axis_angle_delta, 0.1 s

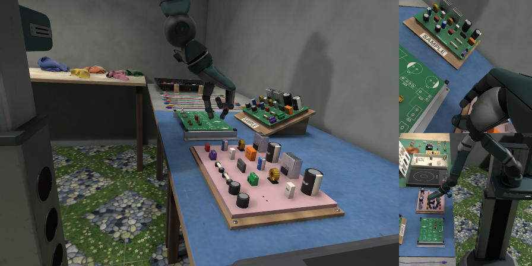R 75 -510 887, 2 -2 -100, -3 -100 2, 7, tips 15 31 124, 16 63 126, 7 43 74. Base. Camera -514 -303 1044, 91 -25 -33, -23 -97 8

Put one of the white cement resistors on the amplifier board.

position: 0.0 0.0 0.0; rotation: -0.01 0.70 -0.72 0.1; gripper: 0.7; thumb: 0.0 0.0 0.0; index: -0.1 0.0 0.0; middle: 0.0 0.0 0.0
base: -5.6 0.0 0.1
